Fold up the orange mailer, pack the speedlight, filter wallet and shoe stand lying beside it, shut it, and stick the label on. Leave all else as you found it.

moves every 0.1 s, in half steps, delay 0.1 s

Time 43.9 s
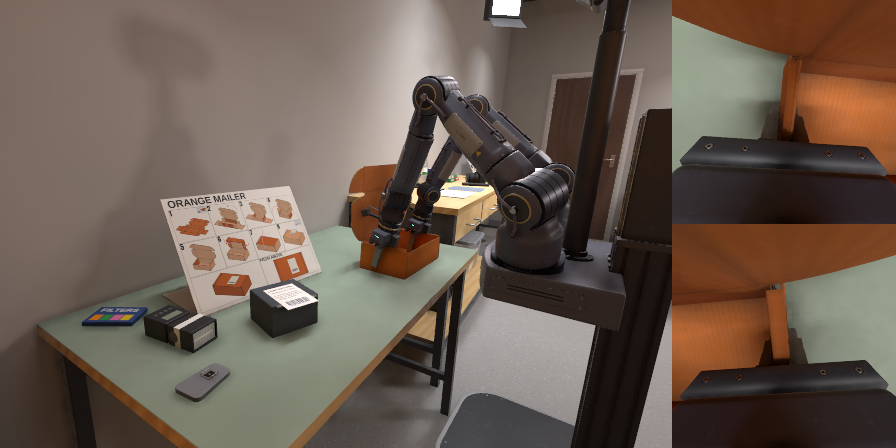C513 R573602577482597514560500580012e616474563 L534600525478596515559501581012e562473486

L498534496
L498538496
L496534496
L496524496
hold
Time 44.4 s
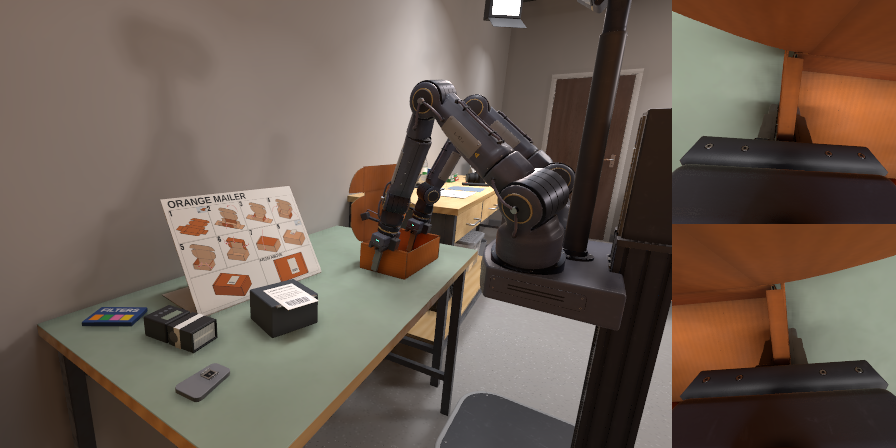C513 R573602577482597514560500580012e616474563 L534602524480597514559500581017e559475486

hold
hold
hold
R498506502502500506504 L492512504504500504492
R496500502502502506500 L488500504504502504500
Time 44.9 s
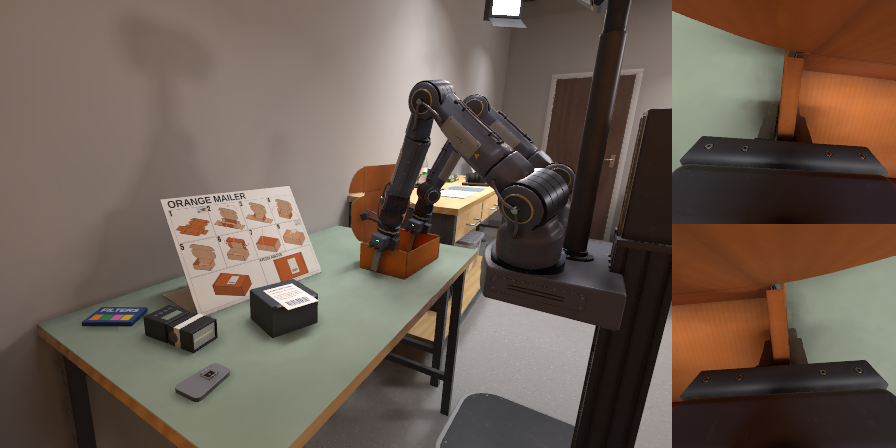C513 R573602577481597514560500580012e616474563 L534602524481597513559500581017e559475485

R484500486 L474500490504504504500
R470500464 L464502466
R460500446504502504500 L456502448502502502500
R454500436 L446502438
R452500432502502506500 L444502436502502502495
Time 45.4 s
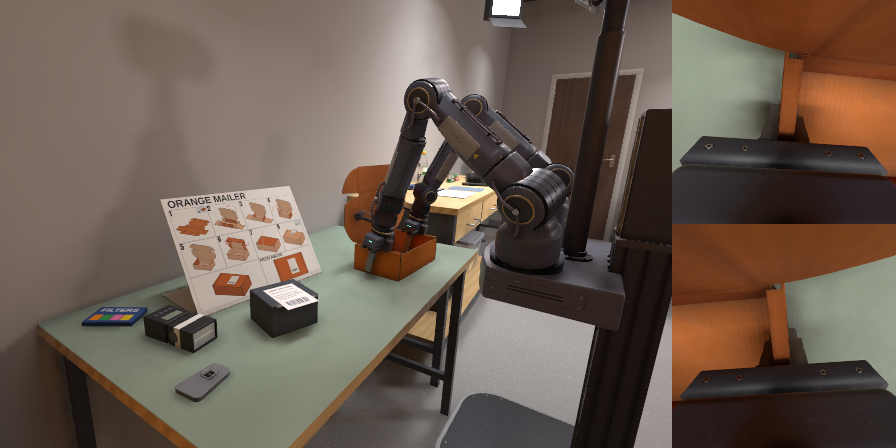C513 R566602569482597515562500579012e610475554 L526602517480597515562500579013e553475475

R454500432502502506500 L446502436500502502504
R452500432504502504500e470510442 L446502436500502502500
R452500434504502504500e472512446 L446502438
R456500440502502504500e474512446 L450502444500500502500
R466500450502502506520e480510452 L460502454500500502520
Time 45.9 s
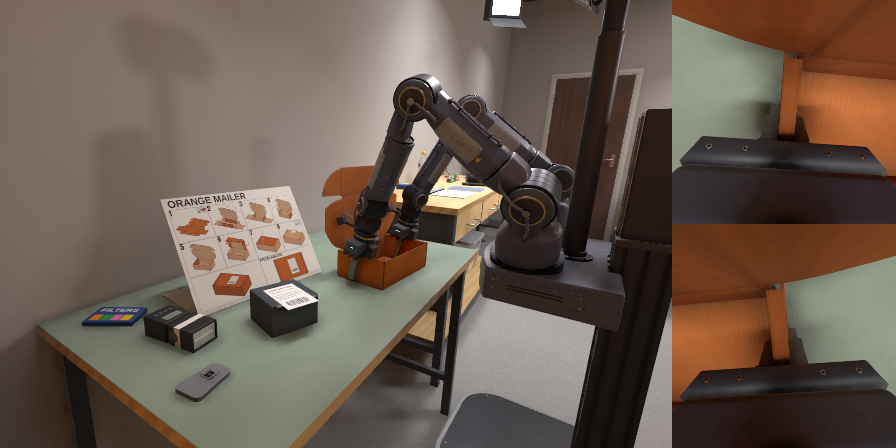C513 R554602552482597516564500577012e603477542 L512601501481597516564500577012e544477457

R480500470e488506468 L476502472
Re494502480
hold
hold
hold
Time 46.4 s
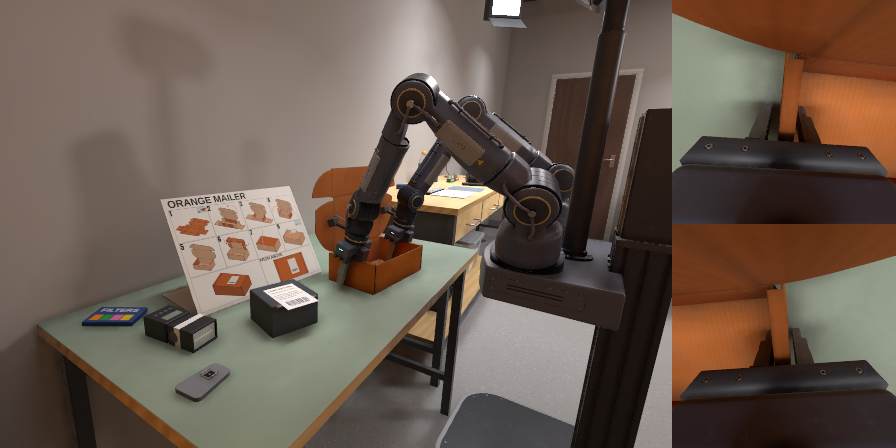C513 R550602547481597516565500576032e602478539 L508601496480597516564500577032e543477454

R504496498 L502496498
R512460492 L510460492
R520418486 L518418484
R526396482 L524398480e550444432
R530398484 L524400478500500500512
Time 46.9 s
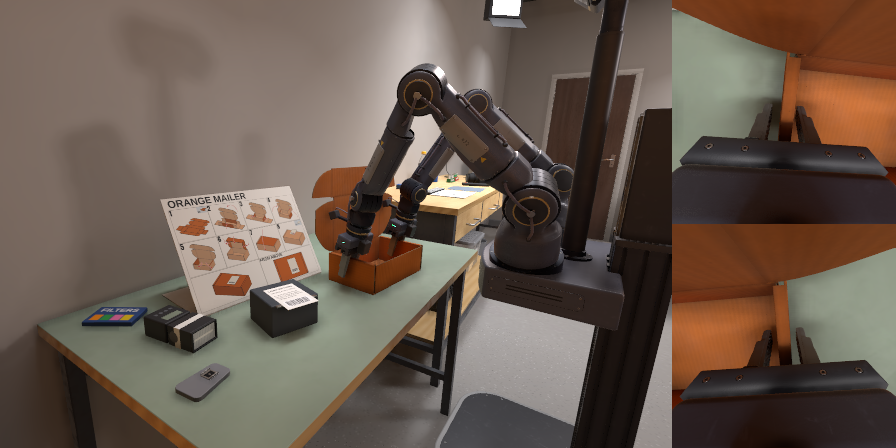C513 R553590544479596517564501576032e612467539 L510590494480597516564501577032e550468444

R546412494498500498500 L516410462498494494500
R566432508498500496504 L508428442494486490533
R584460523498498494500 L494456424492478486500
R594486535496498494506 L485480414490474482540
R600498541496498494500 L481492408488472478540
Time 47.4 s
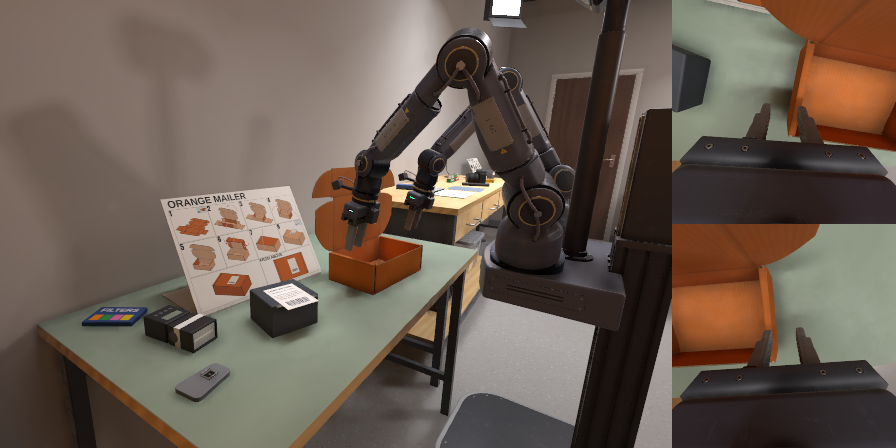C513 R570572546482597515564500577038e633455545 L512571478486599510554499584051e561461431

R602500539496498494503 L481494412488472480537
R604498539496498494500 L486496430490478484500
R600498539496498494500 L494496456494488490500
R600500539496500494500 L498498480496494496500
R602500541496500494505
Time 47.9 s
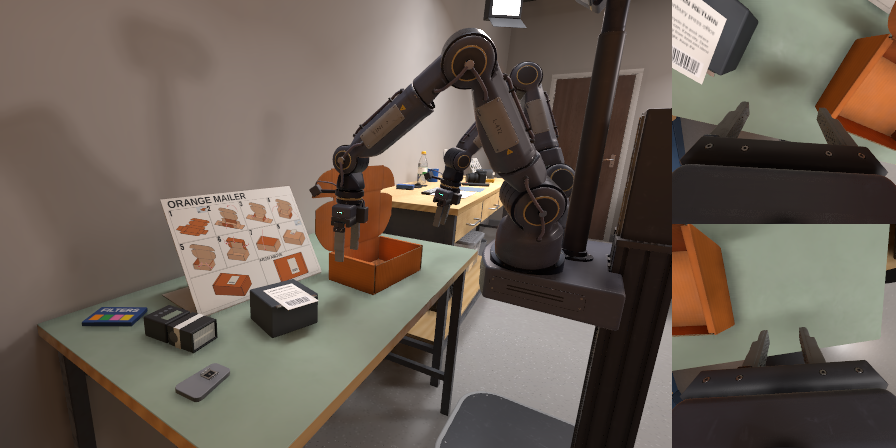C513 R597571557487599511562500578041e654451553 L508570460500600501537499593095e560462428

R602498541496498494500
R604498539496498494503
R602498537496498494500 L502498498
R602498539496498494500
R600498539496498492500
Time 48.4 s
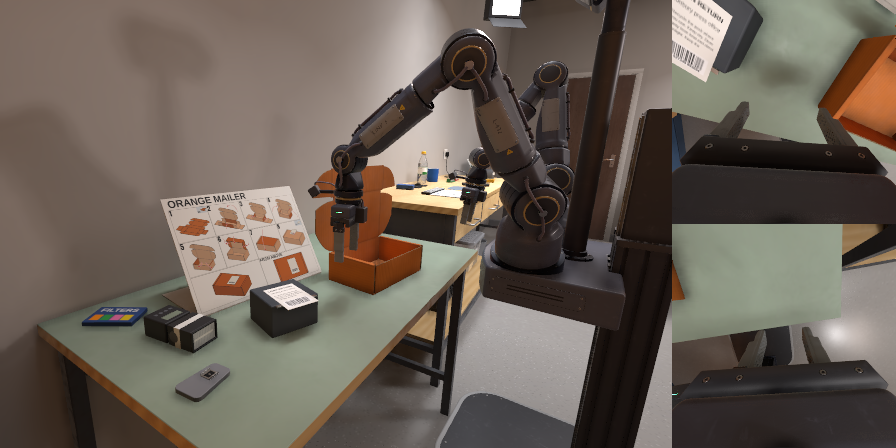C513 R625571568491599506561501579049e678450553 L508570460500600500537500593095e560462428

R602498541496498492505
R602498539496500494500
R602498539496500494500
R602498541498498492500
R598498541498498492504
